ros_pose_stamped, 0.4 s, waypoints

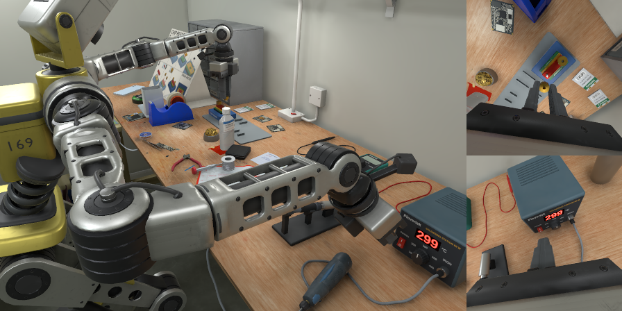R 456 -562 69, 63 -11 -77, -17 -99 0, 0. L 554 214 101, 1 -1 -100, 89 46 0, 19. Base. Camera 9 -834 460, 43 78 -46, 87 -49 -2
right_pose: {position: {x: 0.4556, y: -0.5621, z: 0.0693}, orientation: {x: 0.937, y: -0.079, z: 0.339, w: 0.027}}
right_gripper: {position: 0.0000}
left_pose: {position: {x: 0.5543, y: 0.2145, z: 0.1009}, orientation: {x: 0.519, y: 0.855, z: -0.001, w: 0.005}}
left_gripper: {position: 0.0189}
base: {forward: 0.0000, left: 0.0000, turn_left: 0.000}

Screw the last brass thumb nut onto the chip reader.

right_pose: {position: {x: 0.4555, y: -0.5622, z: 0.0690}, orientation: {x: 0.937, y: -0.080, z: 0.339, w: 0.028}}
left_pose: {position: {x: 0.5545, y: 0.2255, z: 0.1011}, orientation: {x: 0.506, y: 0.862, z: 0.002, w: 0.002}}
left_gripper: {position: 0.0148}
base: {forward: -0.0001, left: 0.0000, turn_left: 0.000}
